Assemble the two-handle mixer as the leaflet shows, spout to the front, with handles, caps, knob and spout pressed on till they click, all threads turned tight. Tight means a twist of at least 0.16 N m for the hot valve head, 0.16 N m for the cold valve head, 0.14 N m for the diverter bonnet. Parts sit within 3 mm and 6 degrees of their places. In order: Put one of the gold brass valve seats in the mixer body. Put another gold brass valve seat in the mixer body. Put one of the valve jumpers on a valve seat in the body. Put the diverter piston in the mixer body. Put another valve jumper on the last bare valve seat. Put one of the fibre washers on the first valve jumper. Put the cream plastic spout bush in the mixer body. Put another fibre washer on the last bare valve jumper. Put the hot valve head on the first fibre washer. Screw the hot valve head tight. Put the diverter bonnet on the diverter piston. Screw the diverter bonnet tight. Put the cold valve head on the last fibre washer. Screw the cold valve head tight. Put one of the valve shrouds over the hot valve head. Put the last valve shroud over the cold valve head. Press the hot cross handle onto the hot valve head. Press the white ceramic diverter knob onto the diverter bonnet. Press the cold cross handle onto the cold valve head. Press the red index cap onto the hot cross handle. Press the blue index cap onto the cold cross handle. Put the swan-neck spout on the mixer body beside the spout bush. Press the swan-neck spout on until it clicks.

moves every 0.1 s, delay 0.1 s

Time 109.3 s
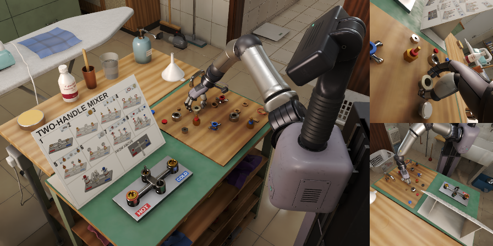C542 R516740545500600500404500471042t513512604i520567606m505567605r492534556e555645504

Ri500495500m500495500
Rt500504500i500494500m500495500
Rt500504500i500494500m500495500
Rt500499500i500494500m501500500
Rt500503499i500498499m500499499
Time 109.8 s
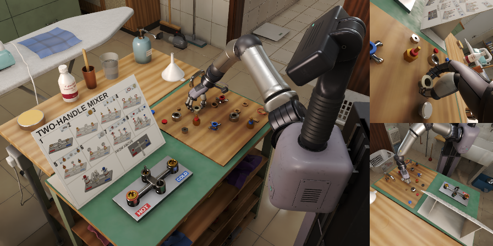C542 R516740545500600500404500471031t513516605i520559606m505560606r492534556e555645504

Rt500510498i500496499m500496499r500500498
Rt501518496i499494498m500493498
Rt501515497r500500497
Rt501515497i499492498m500492498
Rr500500498
